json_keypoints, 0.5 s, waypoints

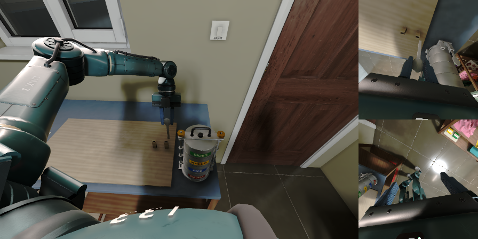R 280 -380 380, 0 1 -100, -48 -88 -1, 110. L 489 250 194, -31 -12 -94, 35 -94 0, 28. Base. Head 23 43. Camera 105 33 613, 67 29 -68, 39 -92 0
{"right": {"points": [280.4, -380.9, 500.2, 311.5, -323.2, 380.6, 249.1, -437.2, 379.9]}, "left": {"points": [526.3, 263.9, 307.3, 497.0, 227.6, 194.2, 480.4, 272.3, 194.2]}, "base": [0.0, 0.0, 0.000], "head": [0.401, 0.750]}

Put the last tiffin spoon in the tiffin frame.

{"right": {"points": [280.8, -381.4, 499.7, 311.8, -323.6, 380.1, 249.4, -437.6, 379.3]}, "left": {"points": [564.9, 169.9, 319.1, 530.4, 145.9, 206.3, 523.2, 164.5, 206.3]}, "head": [0.398, 0.749]}
